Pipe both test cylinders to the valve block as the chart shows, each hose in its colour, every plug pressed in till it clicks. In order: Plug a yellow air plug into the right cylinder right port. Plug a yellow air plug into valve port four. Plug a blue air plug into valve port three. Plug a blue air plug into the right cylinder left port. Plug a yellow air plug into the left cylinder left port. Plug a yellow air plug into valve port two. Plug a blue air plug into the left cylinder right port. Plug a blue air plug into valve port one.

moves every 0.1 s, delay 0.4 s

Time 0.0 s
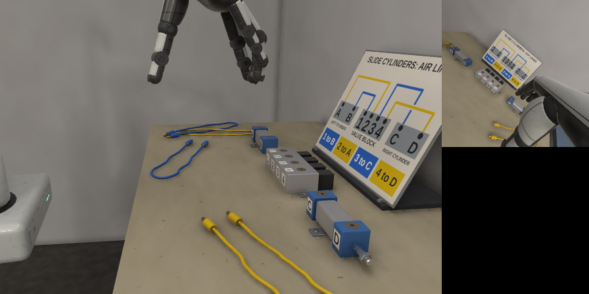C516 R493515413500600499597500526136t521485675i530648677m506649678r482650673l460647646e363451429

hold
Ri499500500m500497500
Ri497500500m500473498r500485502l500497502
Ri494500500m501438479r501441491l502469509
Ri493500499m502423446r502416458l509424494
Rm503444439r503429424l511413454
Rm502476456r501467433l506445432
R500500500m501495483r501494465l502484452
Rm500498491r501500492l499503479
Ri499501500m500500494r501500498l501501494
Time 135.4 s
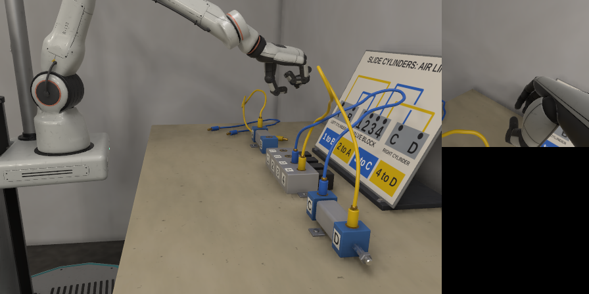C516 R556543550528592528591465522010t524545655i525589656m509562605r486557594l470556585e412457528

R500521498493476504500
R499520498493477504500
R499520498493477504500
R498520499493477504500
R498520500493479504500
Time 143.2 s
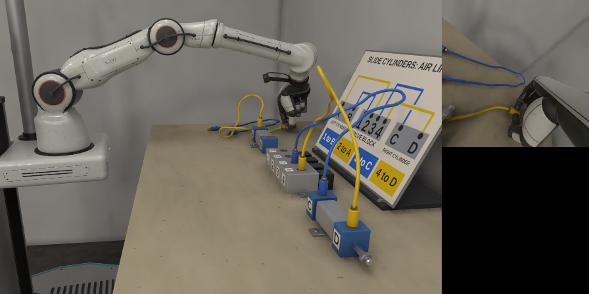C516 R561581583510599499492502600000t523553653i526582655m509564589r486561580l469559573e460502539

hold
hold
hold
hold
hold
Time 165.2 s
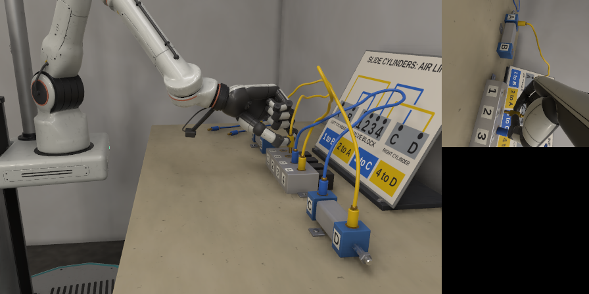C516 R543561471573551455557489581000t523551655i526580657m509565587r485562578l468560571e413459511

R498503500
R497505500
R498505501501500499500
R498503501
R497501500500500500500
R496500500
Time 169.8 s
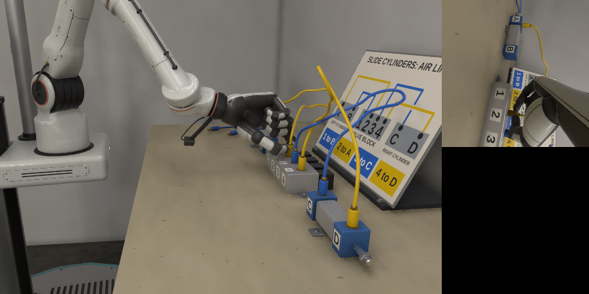C516 R543566472574550456557488582001t521551654i526583658m509564588r486561579l469559572e415461509

Rm500500508r500496506l501499508
Rt501500500i500498500m500500503r500498505l501499506
Rm500500503l501499506
Rm500500502r500500503
Rr500501502
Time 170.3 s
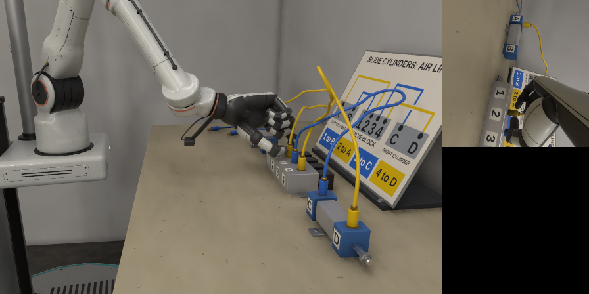C516 R543566472574550456557488582011t524545655i524590657m509563600r486558587l469557578e416461509

R498499501m500499502r500501502
R491496506501499500500r500501502
R484492513501497501500
R481488519502493504500
R481485523502489506500
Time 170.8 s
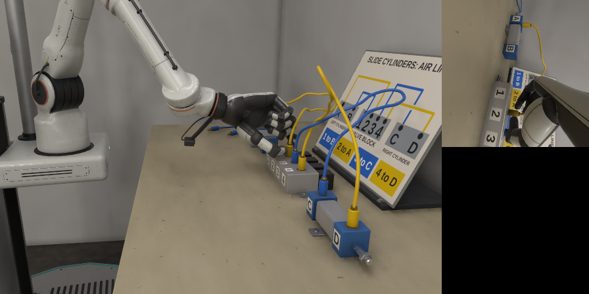C516 R543566472574550456557488582010t524545655i525589657m509562604r486556592l470555585e415461509

R483482525503487509500
R484481529503485512500
R486480532503483514500
R488481534503483515500
R489482536502484516500
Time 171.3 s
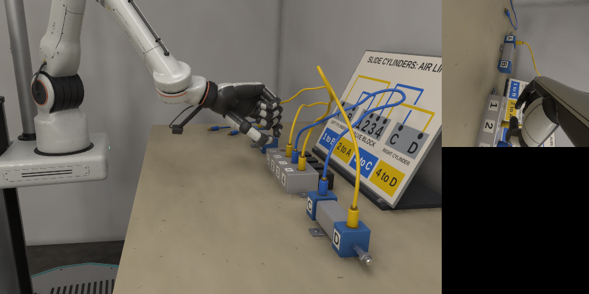C516 R533560483576558469545489589009t524545655i525589657m509561605r486557594l470555585e406456514

R490483538501484518500
R491484541501484519500
R491487542500485519500
R491489545499485520500
R492492546498485521500
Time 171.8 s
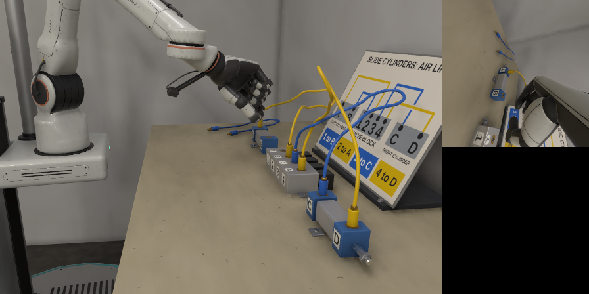C516 R527552501565576490521494598009t524545655i525589657m509561605r486557594l470555585e402455518

R493496548497485521500
R493499549497486521500
R493502549496486521500
R493507550496486522500
R493512550495486522500
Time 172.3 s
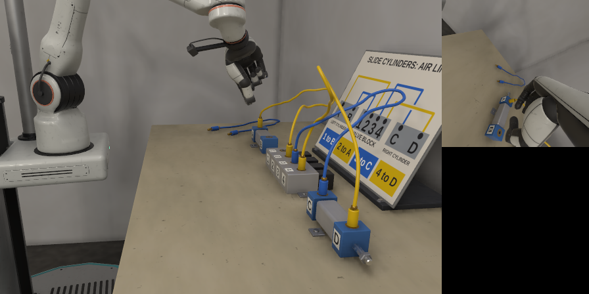C516 R521547525534594501494501600009t524545655i525589657m509561605r486557594l470555585e410456521

R493517549494486521500
R493523549493487520500
R493528546493487520500
R494532540493488518500
R496533532494490515500
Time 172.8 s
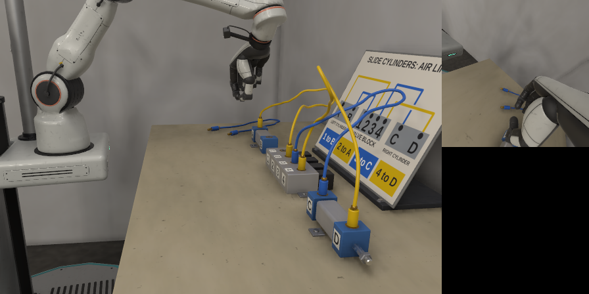C516 R515551551495600495468503595009t524545655i525589657m509561605r486557594l470555585e430466527

R498532523495493510500
R500530515496495507500
R502523508498497504500
R504516503
R503509499
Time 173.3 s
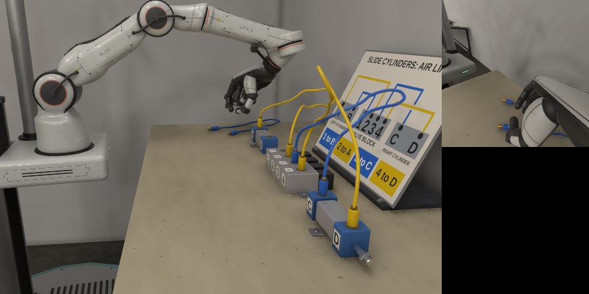C516 R512568573466591477447501585009t524545655i525589657m509561605r486557594l470555585e455493544

R501504498
R500501499
hold
hold
hold
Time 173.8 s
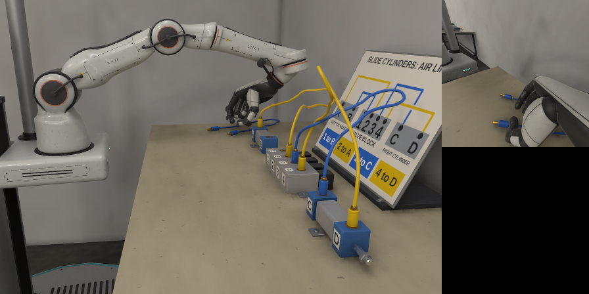C516 R513576574463589474444501583009t524545655i525589657m509561605r486557594l470555585e459502546

hold
R499499499
R499499498
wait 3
R498501493500499500500
R497503486500498500500
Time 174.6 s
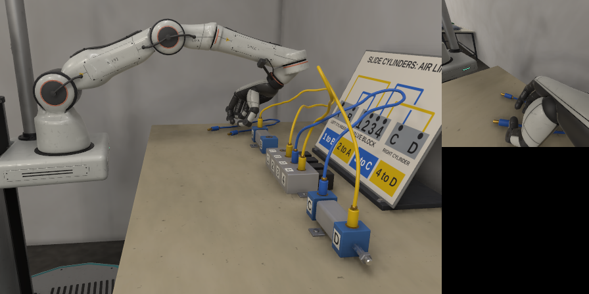C516 R513576574464590475444501583009t524545655i525589657m509561605r486557594l470555585e459502546

R496505484500498500500
R496506487500498500500
R497507491
R498508493500499500500
R499508497
R499508499
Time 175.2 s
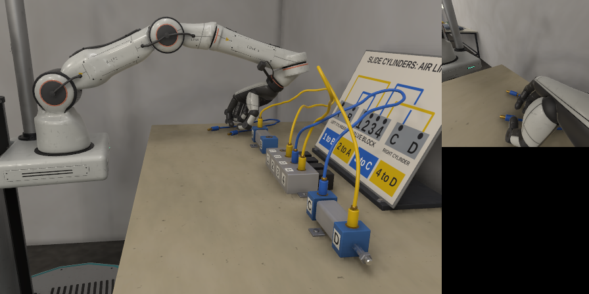C516 R512579568464590474442501581009t524545655i525589657m509561605r486557594l470555585e459500544

R499505499
R499502499
Rt500502500i500497500
Rt500504500i501495500
hold
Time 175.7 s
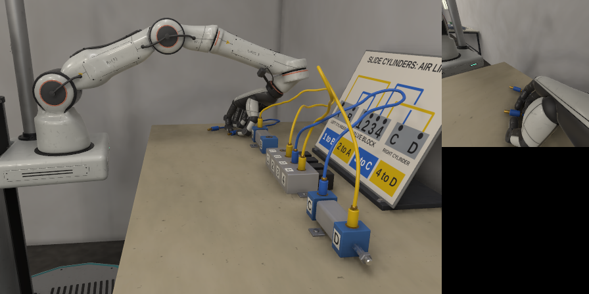C516 R512583567464589473441501581009t524545655i525589657m509561605r486557594l470555585e459501544

Rt500503500i501495500
Rt499502500i500495500
Rt499502500i500495500
Rt500502499i500497499l500500499
Rt501510495i502490494m500500496r500501497l500501497
Rt502518490i504483489m500499495r500500496l501501496
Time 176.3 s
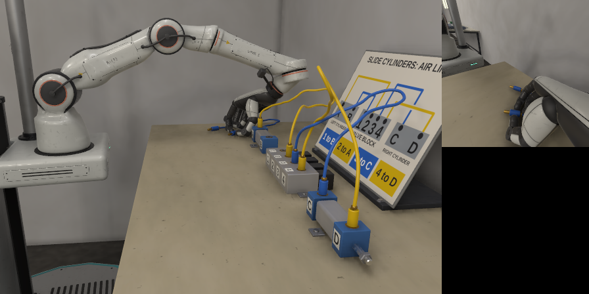C516 R512583567464590473441501581003t525548654i526584656m509561605r486557594l470555585e459501544

Rt502518491r500500496l501501496
Rt501515494i502486494m500500495r500500496l501501496
Rt501510496i499491497m500500495r500500496
Rt501509497i499493498r500501496l501501497
Rt501511495i500490496m500500496r500501496l500501497
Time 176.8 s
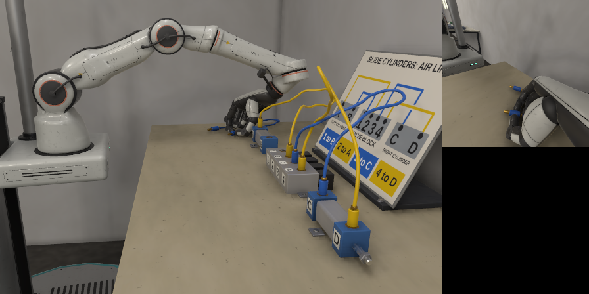C516 R512583567464590473441501581000t525550653i527581655m509561602r486557591l470556582e459501544

Rt502513494i502488494m500500496r500501496l500501497
Rt502515492i502486492m500500496r499501496l500501497
Rt502518491i503484491m500501497r499501496l500501497
Rt503520490i503483490
Rt503521490i504482490m500502498r500502498l500501498
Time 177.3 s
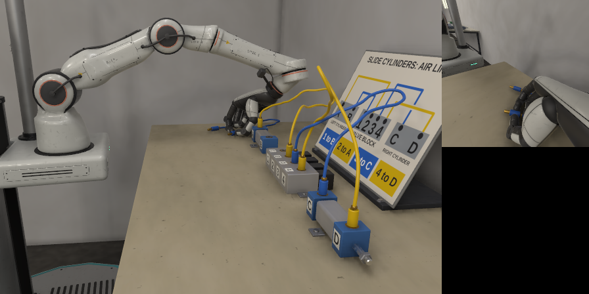C516 R512583567464590473441501581000t525550654i527580656m509561595r486558585l470558577e459501544

R498500499m500502498
R495495498501501500500r500502499
R491489496501502499500
R486483490502502497500t502518491i503484491
R481481483504503495500t502517491
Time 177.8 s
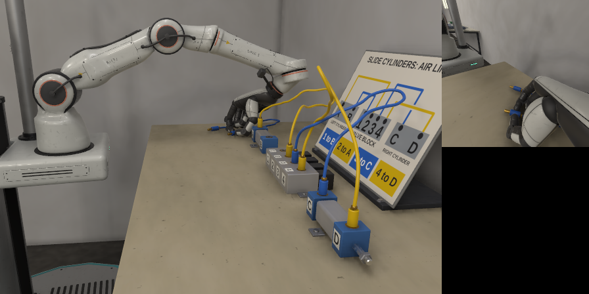C516 R512583567464590473441501581000t525551654i526580655m509563590r486560580l469559572e459501544

R478484473505503494500t502518491
R477489465505503494500t503520489i504482489
R478493460505502494500
R480494457505502493500i504482490
R482494456505503493500
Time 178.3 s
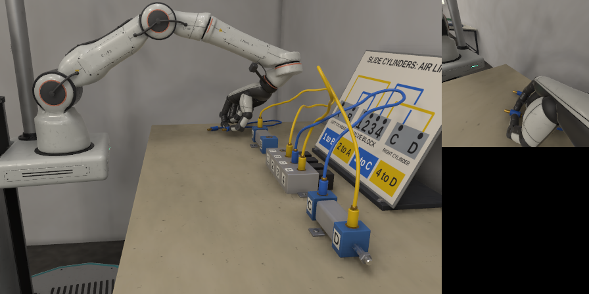C516 R506578563467592477444501583000t525551654i526580656m509564589r486561579l469560572e452489540

R485494455504504493500
R489494455504504493500
R492494455504505492500
R494494454505506491500
R495494455505506490500
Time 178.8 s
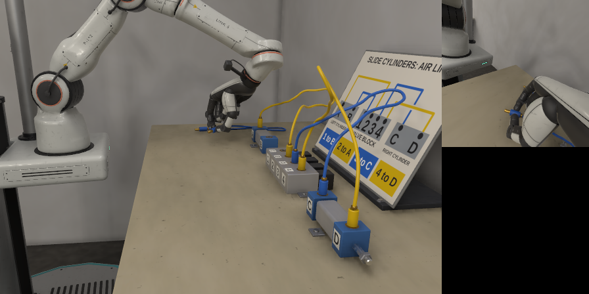C516 R495574542479597488448500585000t525551654i526580656m509564589r486561579l469560572e437471528

R497494457504506489500
R498494461503506490500
R499495467503506491500
R500496473502505493500
R500496479501504494500
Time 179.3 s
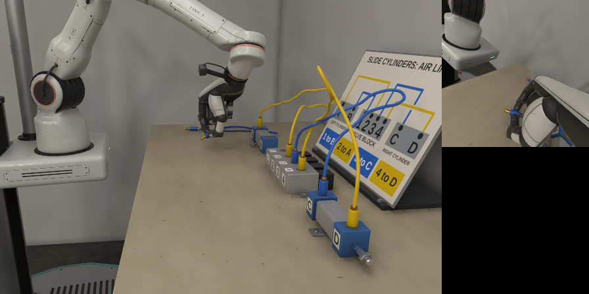C516 R492572518495600499457499590000t525551654i526580656m509564589r486561579l469560572e425464517

R500497485501503496500
R499498492500501498500t503519490i504483491
Rt502514493i502487494m500501499r499501498l500500499
Rt501510495i498491496m500501498r499502498l500501499
Rt502509495i492493496m500501499l500500499
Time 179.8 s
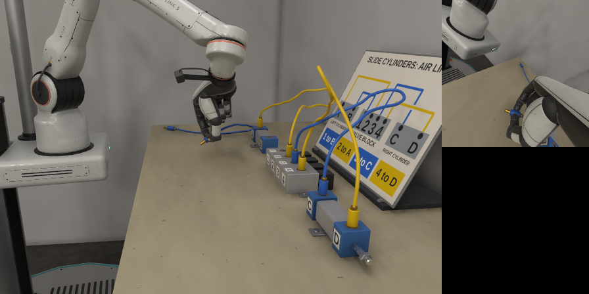C516 R493569500512599505467499594000t525551654i526580656m509564589r486561579l469560572e418462510

Rt503509495i499493496l501500500
Rt503509496m500500501r500500501l501499501
hold
hold
hold
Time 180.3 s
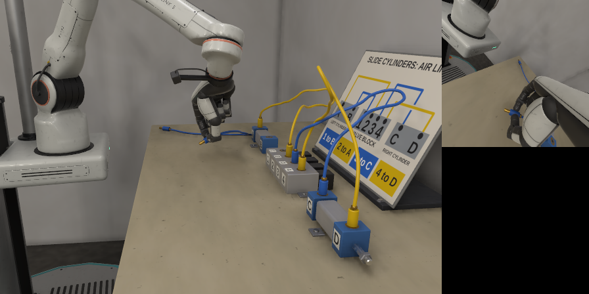C516 R493569499513599505467500595000t524551654i526580656m509565587r485562578l468560571e418462510

hold
hold
hold
hold
hold
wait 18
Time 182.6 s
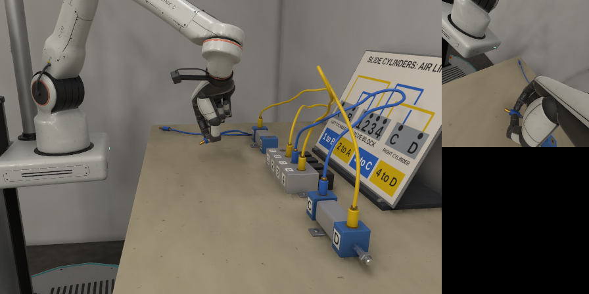C516 R493569499513599505467500595000t525551654i526580656m509565588r485562579l469559572e418462510

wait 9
R502497495501503496500
R506495488502506492500
R509491482503508489500t502510495i502490494m500499501
R513489480504509486500t502509496i502491495
R518487481504511482500
R523487485503512480500t502511495i502489494
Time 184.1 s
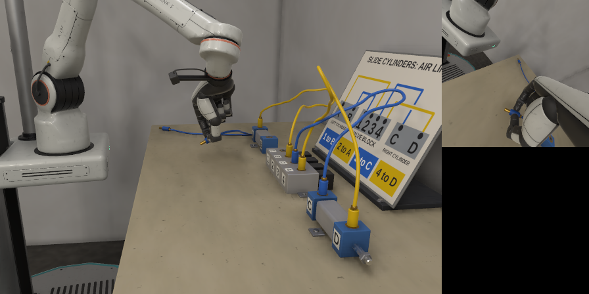C516 R494569497516599505470500595000t525551654i526580656m509565588r485562579l469559572e417462510

R527486491502512479500t502514494i502487493
R529486499501512478500t503516492i503485491
R528488507500513478500t503518491i503483490
R526490516499513479500t504520490i504481489
R522492525499513480500
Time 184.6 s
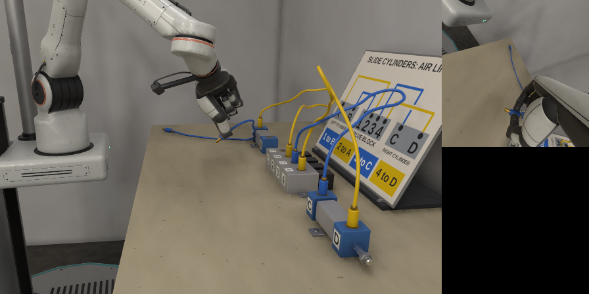C516 R506562488546589506489500599000t525551654i526580656m509564589r485562579l469559572e411459508

R518494532498513481500
R513497537497513483500
R509499538497512486500
R506501537497510488500
R506503535497509490500
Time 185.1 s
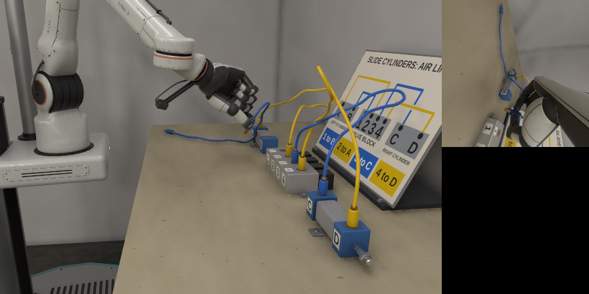C516 R523555496577562488516500599000t525551654i526580656m509564589r485562579l469559572e400454517

R507506529497508492500
R510507522497506494500
R513507515497505496500
R514507511498504498500
R512507507499503498500
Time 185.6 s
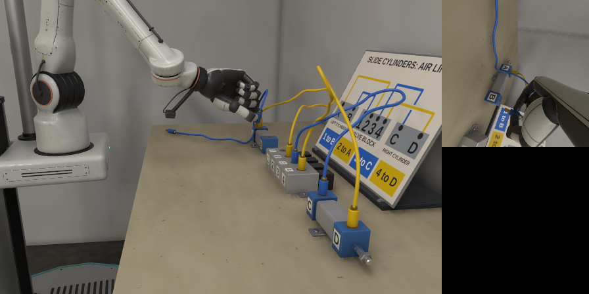C516 R528555512583546469534500594000t525551654i526580656m509564589r485562579l469559572e394452525

R510505505500502499500
R507503504500501499500
R504501502
R501501501t503518491i504483490
R500500501500500500500t503514493i503487492m500501498r500500499l500500499
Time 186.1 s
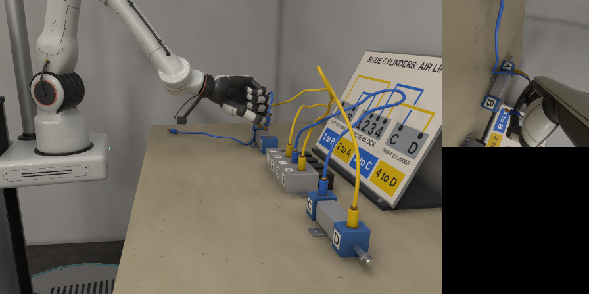C516 R535559517582540460543502590000t525551654i526580656m509564589r485562579l469559572e400453526

Rt501509495i499490494r500501498l500501499
Rt501508496i495491495r500500499
Ri499492495l501500500
Ri501492496m500500501r500500501l501499501
hold
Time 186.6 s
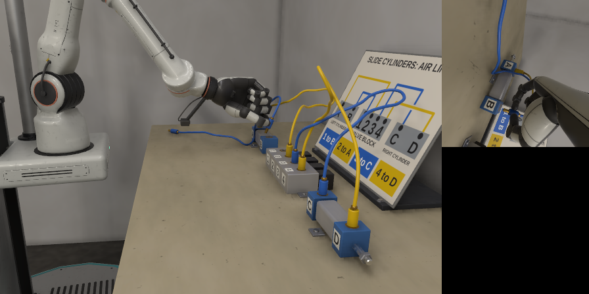C516 R537560518582540459544502590000t526551654i531580656m509564588r486562579l468560571e403454526

hold
hold
R501504500496500498500
R503509500492500496500
R502509501493500497500t502510495i502491495m500499501
R500506500t501509496i501492496
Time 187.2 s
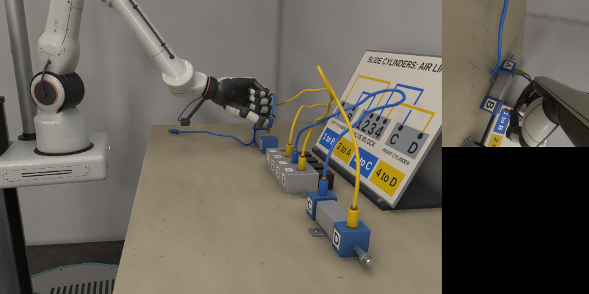C516 R537560518582540459544502590001t526550654i526580656m509565588r486562579l468559572e403454526

R498502500t501510495
R496501500t501509496
R495501500t502511495i502490495
R496501499t502513494i503488493
R496501499t502515493i503486492
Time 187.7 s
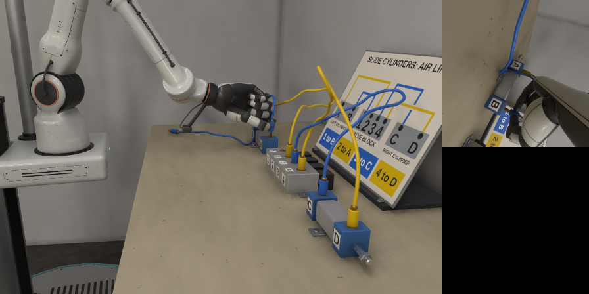C516 R538563518583533456544508589000t526551654i526580656m509564589r486562579l468559572e407455526

R496501499t502517491i503484490
R498501500t503519490i503482489
R501501500t503520489i504481488
R502501500
R501502500
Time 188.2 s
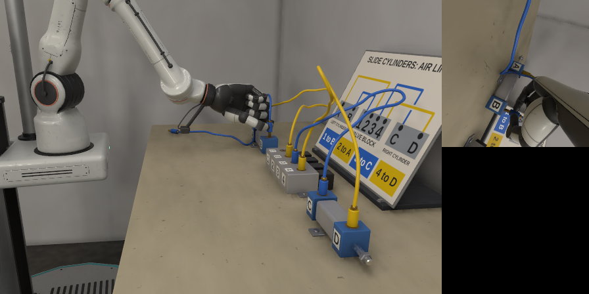C516 R537563518584533456544508589000t526551654i527580656m509564589r486562579l468559572e406455526

hold
R500503499
hold
hold
R499499500
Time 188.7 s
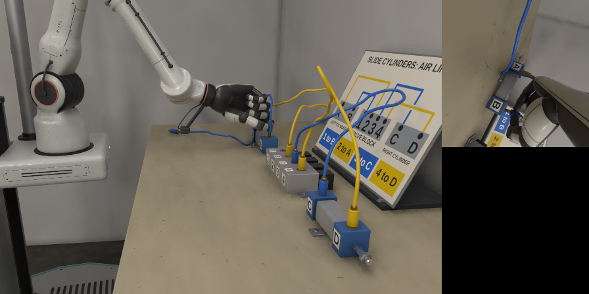C516 R537563518583533456544508589000t525551654i526580656m509564589r486562579l468559572e406455526

R499495500
R500493500
R500494500t503516492i503484491m500501499
Rt502512494i502488493m500501498r499501498l500501499
R499498500t502508496i502492495
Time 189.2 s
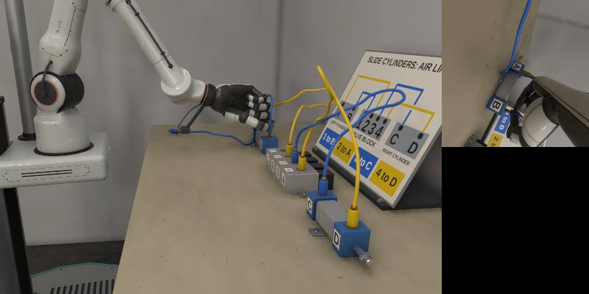C516 R537563518583533456544508589000t525551654i526580656m509564589r486562579l468559572e406455526

Rr500500499l501500500
Rm500500501r500499501
R500500500
R502501501
R504502502
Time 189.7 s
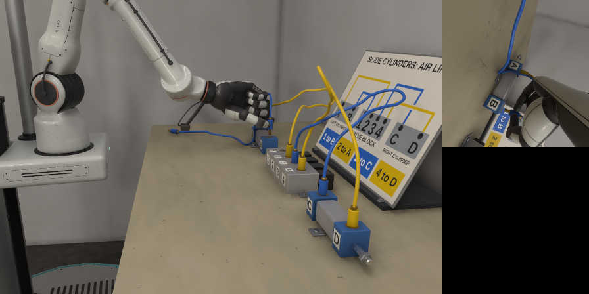C516 R537561518583533456544508589000t526551654i526580656m509565587r485562578l468560571e404454527

R503503501
R501504500
R498502500
R497500500
R496500500
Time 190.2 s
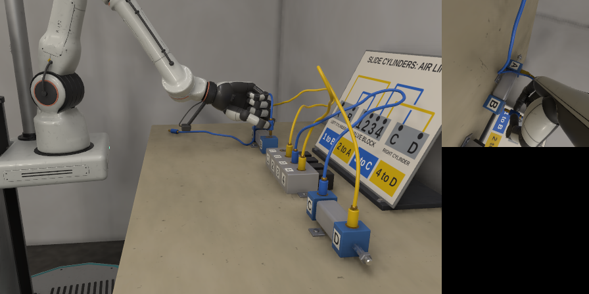C516 R538562518583534456544508589001t526551654i526580656m509565588r486561579l468560571e406455527

R496500499
R496500499
R496500500
R496500500
R496499500
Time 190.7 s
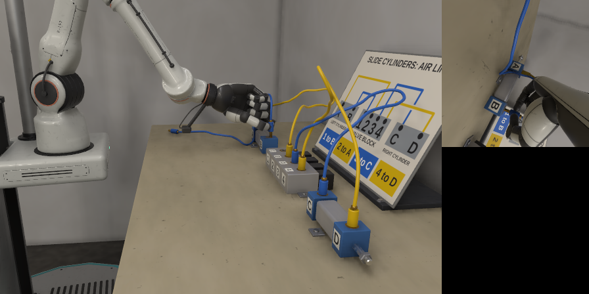C516 R538563518583533456544508589001t526551654i526580656m509565588r486561579l468560571e406455527

R498499500
R501500500t501511495i502490494m500499501l501500501
R502500500t500508497i501492496
R502500500
R502500500
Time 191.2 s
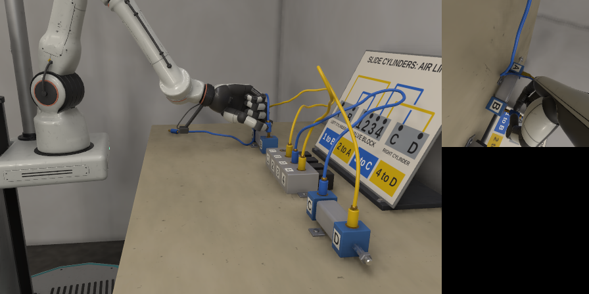C516 R536563518583533456544508589001t526551654i526580656m509565588r486561579l468560571e405454527

hold
R500501499
Rt502510496i502491495
R500501499t502512495i502489494
Rt502511495m500500499
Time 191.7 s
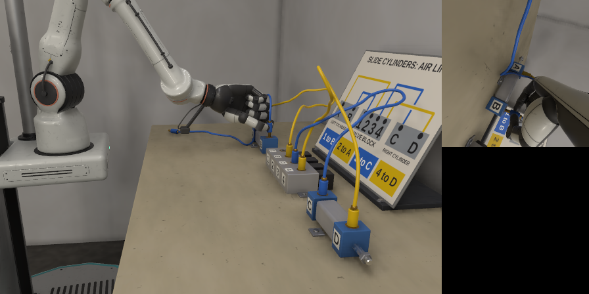C516 R537564518583533456544508589000t525551654i526580656m509564589r485561579l469560572e406455527

Rt501508496i501492495
Rt501511495i502490494
R500500499i502489494
R500501499t501508496i501492496
R500503498t501509496i502491495
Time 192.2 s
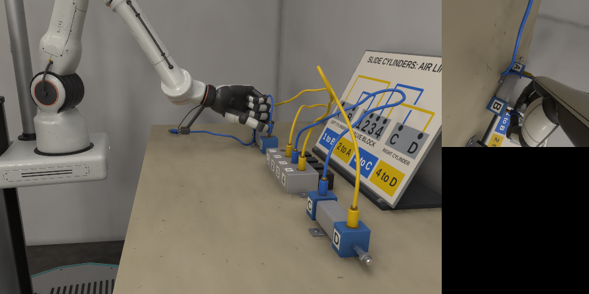C516 R537564518583533456544508589000t525551654i526580656m509564589r485561579l469560572e407455526

R500505498t501512495i502489494
R499507498t502514494i503487493
R499509499t502516492i503485491m500500501
R499509499t503518491i504483490
R499511498t504520490i504481489
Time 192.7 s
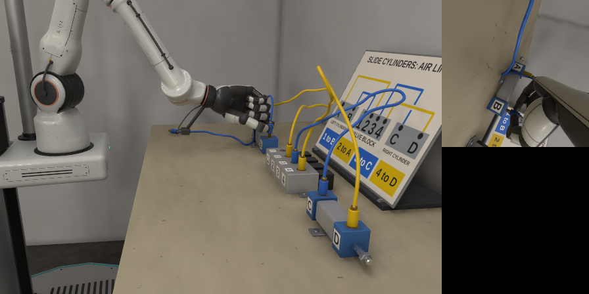C516 R537564518583533456544508589000t525551654i526580656m509564588r485561579l469560572e407455526

R499514498i501480487
Rt504519490i497480487
R499507498
hold
hold
